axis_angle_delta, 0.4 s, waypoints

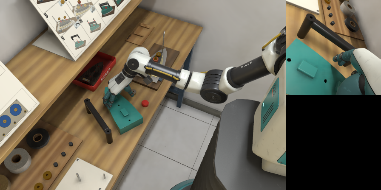R 538 -224 75, 0 0 -100, 68 73 0, 96, tips 15 -12 123, 24 106 124, 6 106 125, -10 40 66, -21 39 60. Base. Camera 248 432 1035, 17 -59 -79, -96 -29 1

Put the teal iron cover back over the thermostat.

position: 0.2 1.1 -0.4; rotation: 0.02 0.03 1.00 2.0; thumb: 0.0 0.1 0.1; index: 0.0 0.0 0.0; middle: 0.0 0.0 0.0; ring: 0.0 0.1 0.0; little: 0.0 0.0 0.0
